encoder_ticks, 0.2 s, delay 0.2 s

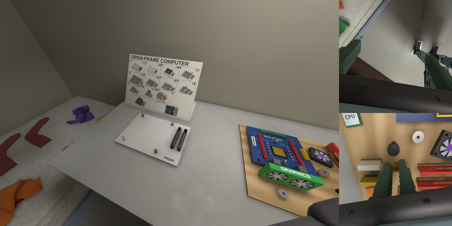R joints 124 122 -82 122 94 -99 -71, 231 -579 103, 0 0 -100, 95 -32 0, 13. L joints 126 94 -85 124 -85 98 -150, 358 460 103, -1 0 -100, 0 -100 0, 110. Torso joints 330. Base. Camera 222 -14 438, 74 -13 -66, -17 -99 0
3455,3432,1119,3433,3122,926,1238,13,3486,3122,1086,3458,1086,3167,340,110,330,0,0,2048

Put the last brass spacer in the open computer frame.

3451,3284,1134,3519,3149,929,1474,10,3485,3122,1085,3458,1085,3165,340,110,330,0,0,2048
